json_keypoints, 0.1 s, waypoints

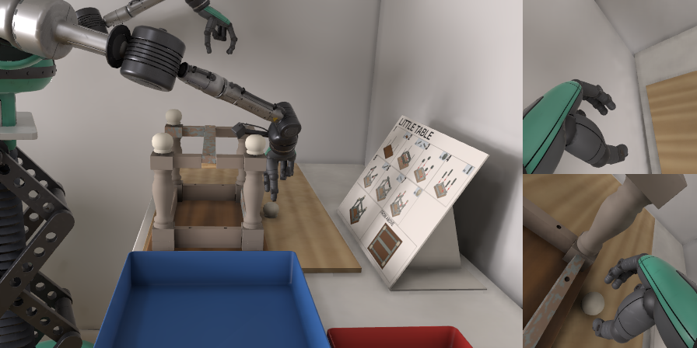R 580 -244 79, 2 -1 -100, 37 93 0, 53, tips 15 12 124, 24 81 125, 6 81 125, -9 40 66, -21 39 60. L 635 266 393, 0 0 -100, -100 0 0, 53, tips 15 -12 125, 24 -80 126, 6 -81 126, -10 -40 66, -22 -39 60. Base. Camera 25 -1293 459, 43 86 -27, 90 -44 4
{"right": {"points": [577.6, -242.5, 198.8, 566.8, -277.8, 78.9, 593.7, -209.5, 78.8], "thumb": [14.5, 12.5, 123.9], "index": [23.7, 81.0, 125.0], "middle": [6.4, 80.9, 125.4], "ring": [-9.5, 40.1, 66.3], "little": [-21.2, 39.0, 60.1]}, "left": {"points": [635.2, 266.6, 513.1, 598.7, 266.2, 393.0, 672.2, 265.9, 393.1], "thumb": [15.1, -12.3, 124.8], "index": [23.7, -80.5, 125.6], "middle": [6.2, -81.1, 125.9], "ring": [-9.8, -40.1, 66.0], "little": [-21.6, -39.2, 59.6]}, "base": [0.0, 0.0, 0.000]}

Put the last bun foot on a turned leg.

{"right": {"points": [577.5, -242.3, 164.8, 566.7, -277.8, 44.9, 593.7, -209.3, 44.8], "thumb": [14.6, 11.5, 124.7], "index": [22.8, 81.2, 126.0], "middle": [5.6, 81.2, 125.3], "ring": [-9.5, 40.1, 66.2], "little": [-21.0, 39.0, 60.2]}, "left": {"points": [635.4, 267.0, 513.4, 599.2, 266.6, 393.2, 672.7, 266.5, 393.6], "thumb": [15.0, -12.4, 124.8], "index": [23.8, -80.6, 125.6], "middle": [6.2, -81.3, 125.9], "ring": [-9.6, -40.2, 66.6], "little": [-20.5, -39.2, 59.6]}, "base": [-0.1, -0.1, 0.000]}
